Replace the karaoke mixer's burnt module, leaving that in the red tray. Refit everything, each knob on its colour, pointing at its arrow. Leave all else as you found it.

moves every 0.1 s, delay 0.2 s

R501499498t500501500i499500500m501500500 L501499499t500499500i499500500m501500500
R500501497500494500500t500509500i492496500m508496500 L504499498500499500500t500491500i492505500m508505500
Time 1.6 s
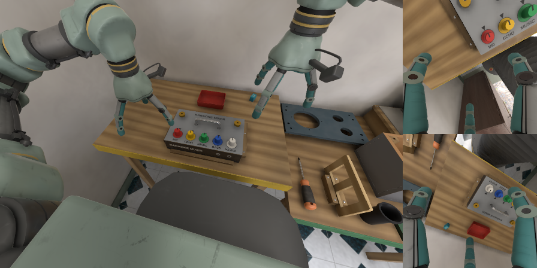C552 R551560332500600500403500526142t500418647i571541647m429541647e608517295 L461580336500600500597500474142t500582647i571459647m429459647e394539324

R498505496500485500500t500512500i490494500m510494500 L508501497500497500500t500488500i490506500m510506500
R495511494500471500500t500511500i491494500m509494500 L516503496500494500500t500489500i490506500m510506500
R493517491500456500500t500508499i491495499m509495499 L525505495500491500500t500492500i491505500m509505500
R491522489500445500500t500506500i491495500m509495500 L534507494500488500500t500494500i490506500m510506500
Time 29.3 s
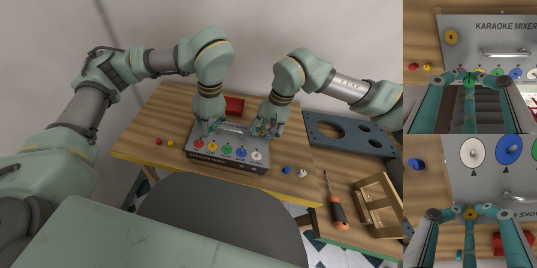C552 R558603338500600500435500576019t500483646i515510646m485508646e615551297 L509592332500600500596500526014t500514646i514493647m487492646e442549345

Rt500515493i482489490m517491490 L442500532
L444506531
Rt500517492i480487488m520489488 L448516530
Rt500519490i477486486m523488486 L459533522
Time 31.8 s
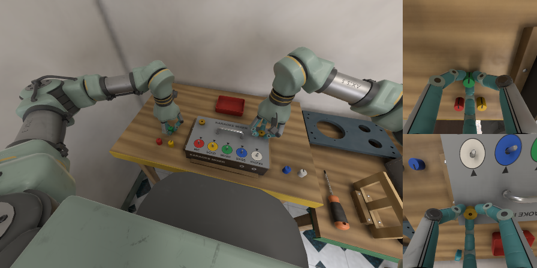C552 R558603338500600500435500576020t500483646i516510646m484508646e615551297 L472617354500600500596500526014t500514646i514492647m487492646e405561332

Rt500516492i480487488m518489489 Lt500503500i502498500m498499500
Rt500515492i481488488m517490490 Lt500503500i503497500m497498500
R500497499 L501497499t500508500i507495500m493495500
R500493499i481488489 L501488499i508495500m492495500
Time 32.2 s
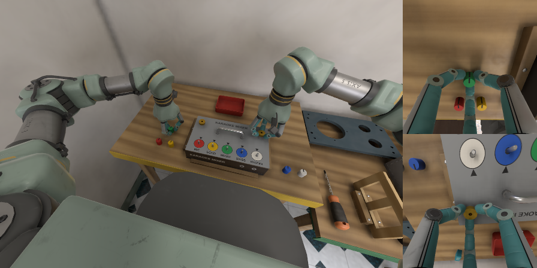C552 R558603338500600500435500576020t500483646i516510646m485509646e615551297 L472617354500600500596500526019t500517646i516491647m485491646e405561331

R500488498 L501475499
R500480498t500516492i480487488m518489489 L501457498i502499500m498499500
R500472498t500513494i483490491m515491492 L503445498500501500500t500503500i501500500m499499500
R501471498t500502500i497498499m503499499 L510445497500509500500t500502500
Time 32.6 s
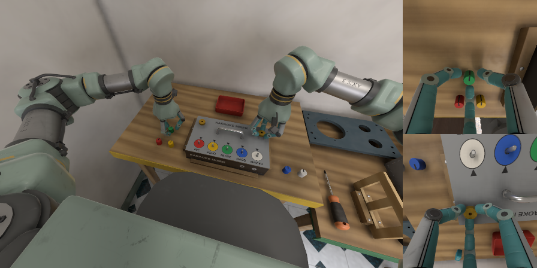C552 R558602338500600500435500576020t500483646i516510646m484509646e615551296 L472616354500600500596500526034t500524646i522487646m478487646e405559332

R501478498t500485505i514508505m487508505 L517454498500520500500
R501494499t500481504i517509504m485510504 L521469498500537500500e522478511
R501510499m487508503 L521480499500551500500
R501521498 L521489498500560500500
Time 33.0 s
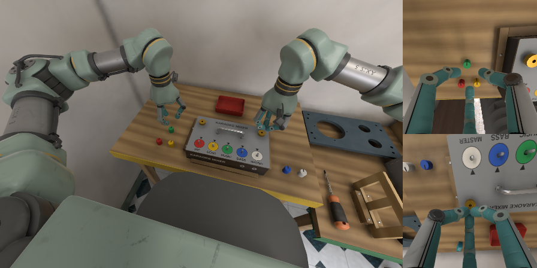C552 R559593338500600500435500576008t500487644i510506644m489505643e615545297 L475597354500600500599500517038t500527646i524486646m477486646e408548334

R500523498 L522493498500563500500
R500519498 L525495497500564500500
R500514499 L526497497500564500500
R501508499 L527498497500564500500
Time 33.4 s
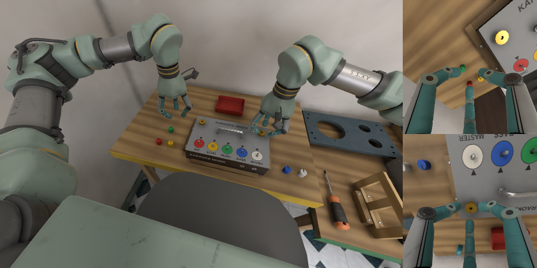C552 R559598337500600500435500576037t500473646i523513646m477513646e615548296 L482592353500600500588500453038t500527646i524486646m477486646e414542336

L527499497500563500500e526490508
R500500499 L528499498500563500500e528492508
L528499498500563500500
L526500498500564500500
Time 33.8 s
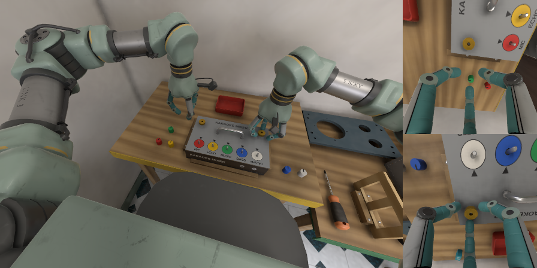C552 R559602337500600500435500576038t500473646i523513646m477513646e615551296 L491591353500600500530500405038t500527646i524486646m477486646e422536339

L524503497500561500500
L519512498500547500500
L514521498500531500500
L508528499500515500500
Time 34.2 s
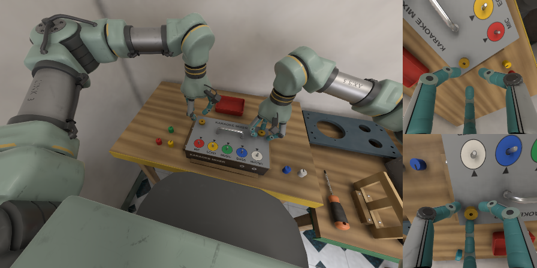C552 R559602337500600500435500576038t500473646i523513646m477513646e615551296 L500592352500600500456500410038t500527646i524486646m477486646e431533341

L503528499
L500519499
hold
hold
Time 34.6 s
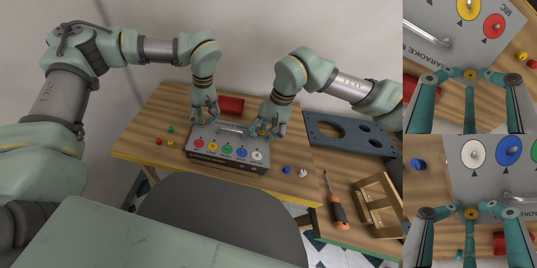C552 R559602337500600500435500576038t500473646i523513646m477513646e615551296 L504600352499600500433499426038t500527646i524486646m477486646e435536343

hold
L500499499
hold
hold
L500499498
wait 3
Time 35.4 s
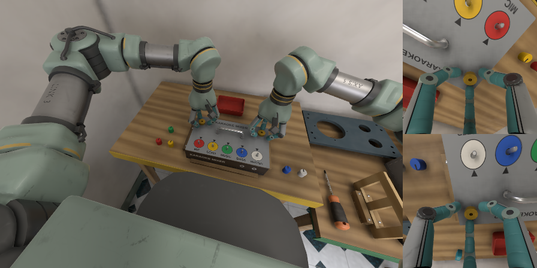C552 R559602337500600500435500576038t500473646i523513646m477513646e615551296 L504603352500600500433500426038t500527646i524487646m477486646e435538343

R499499500t500503500i497498500m503498500 Lt500497500i497502500m503502500
R498499501t500504500i496498500m504498500 L500498499t500496500i496502500m504503500
Rt500504500i496498500m504498500 Lt500496500
R499499500500498500500t500504500i496498500m504498500 L499498499500498500500t500496500i496502500m504503500
R499498499500487500500t500504500i496498500m504498500 L499499499500486500500t500496500i496502500m504502500
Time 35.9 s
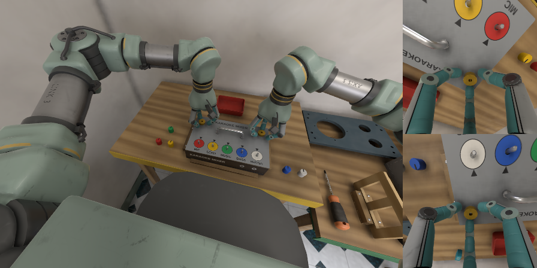C552 R558602338500600500435500576033t500475646i521512646m479512646e615551297 L504603352500600500433500426033t500524646i522488646m479487646e435538343

R499498499500472500500t500504500i496498500m504498500 L499499499500471500500t500496500i496502500m504502500
R500498499500454500500t500504500i496498500m504498500 L500499499500454500500t500496500i496502500m504502500e501515502
R500499499500442500500t500501500i499499500m501500500 L500498499501441500500t500501500i499501500m504503500
R500499499500435500500t500507497i491494495m510495495 L500499499501434500500t500496499i495503498m504503498
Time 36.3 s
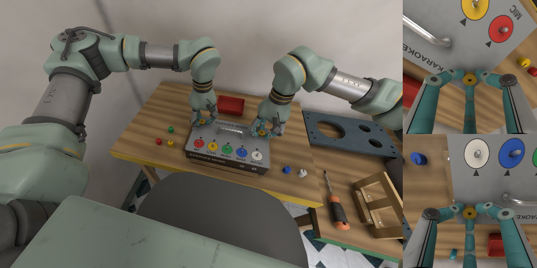C552 R558602338500600500426500567024t500480647i517510647m483510647e615550297 L504603352500600500444499417024t500520646i517490646m483490647e435538343

R500499499500432500500t500514493i482488489m518490489 L500499499501431500500t500489495i487507493m512508493
R500498499500431500500t500516492i480487488m520489488 L500499499500431499500t500482491i479511487m519512487
R500498499500431500500t500517491i479486486m521488487 L500498499500430499500t500480490i477512485m522514485
R500497499500431500500t500517491i478486485m522488486 L500498499501430500500t500481490e502519502
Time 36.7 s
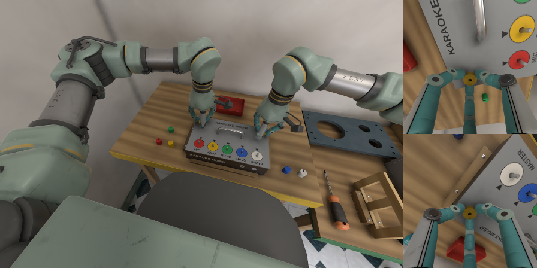C552 R558603338500600500400500499020t500481646i515510646m485509646e615545296 L504603352499600500515500401021t500519647i516491646m485491647e435544343

R500497499500431501500 L500498499501430500500i478512486
R500497499500431501500 L500498499501431500500
R500498499500431501500 L500498499500431500500
R500497499501431500500 L500498499500431500500e504518500
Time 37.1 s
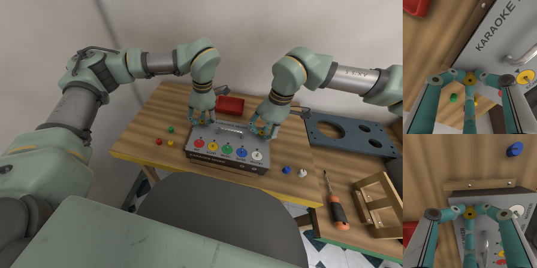C552 R558603338500600499433500425019t500482646i515510646m485508646e614539296 L504603352500600500584500446019t500518646i515491646m485491646e435550344

R500497499501431500500 L500498500500430500500
R500497499501431500500 L500498500501430500500
R500497499500431500500i479485486 L500498499501431500500
R500497499500431500500 L500498499500431500500e503506500
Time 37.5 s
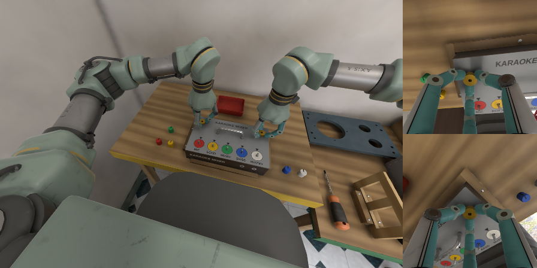C552 R558603338500600500500500400019t500482646i514510646m485508646e614535296 L504603352500600500599500515019t500518646i515491645m485491646e435556344

R500497500500432500500 L500498499500431500500e501502500
R499497500500432500500 L500497500500430500500e503498501
R499497499500431500500 L500498499500431500500e501500500
R499497499500431500500 L500498500500431500500e501500500
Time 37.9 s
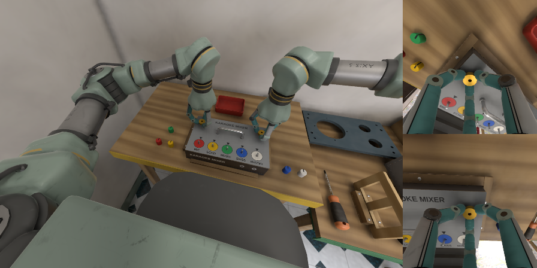C552 R558602338500600500580500441019t500482646i515509646m485508646e613531295 L504603352500600500545500589019t500518646i515491646m485491646e436559343

R499497499500431500500 L500497499500431500500e501499500
R499498499500431501500 L500498499500430500500m521515485e503498501
R499497499500431501500 L500498499501430500500
R500497499500431500500 L500498499500430500500e501502500
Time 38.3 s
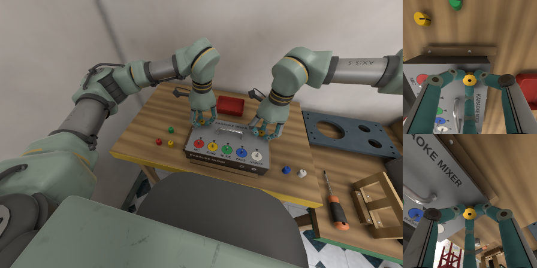C552 R558603338500600500598500519019t500482646i515509646m485508646e612527295 L504603352500600500464501593019t500517646i515491646m485490646e436560343

R499497499500431500500 L500497499500431500500e502501500
R499497499500431500500 L500497499500431500500e500496500
R499498499500433500500 L500498499500432500500
R500497499500441500500 L500497499500440500500
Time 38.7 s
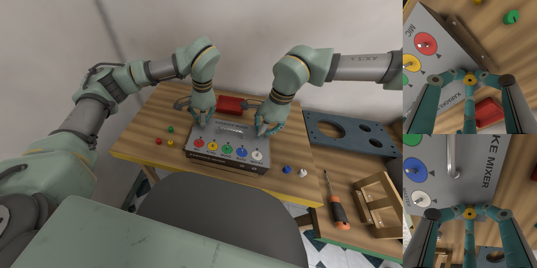C552 R558602338500600500552500586019t500482646i515509646m485508646e611524295 L504603352500600500406500535019t500518646i515491646m485491646e436560343

R500497499500452500500 L500498499500451500500
R500497499500470500500i480485486m523489486 L500498499500470500500
hold
hold
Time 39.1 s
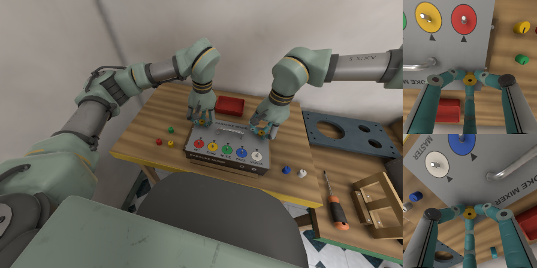C552 R558603338500600500481500598019t500482646i515509646m485508646e610523295 L504603352500600500407500463019t500518646i515491646m485491646e437562343

Rt500512495i485489491m516492492
R499497499500500500500m515492492 L500498499500500500500
hold
Rt500509496i489492494m512494494 Lt500486493i483509491m516511490
Rt500503498i496497498m504498498 L500497499t500495498i494503497m506504497
